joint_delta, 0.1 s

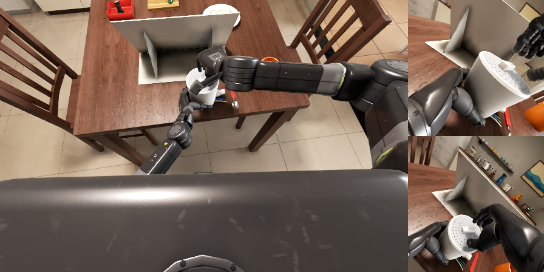R joints 65 34 -87 117 17 -65 70, 460 -17 178, 25 11 -96, 87 40 27, 41, tips 14 17 125, 21 72 126, 4 73 125, -13 73 122, -28 75 109. L joints 0 5 -34 89 -58 -26 143, 472 -3 40, 60 -71 -36, -76 -64 0, 96, tips 4 11 121, 22 -103 123, 5 -101 125, -13 -119 114, -28 -115 94. Torso joints 350. Base. Camera 51 -2 656, 37 -1 -93, -3 -100 0

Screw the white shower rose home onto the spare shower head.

R554467502431668503415496t500504499i500500500m500499500r500500500l500500500 L500499501498498501501487t502462504i498520502m499522499r500500500l500500499 B500500500
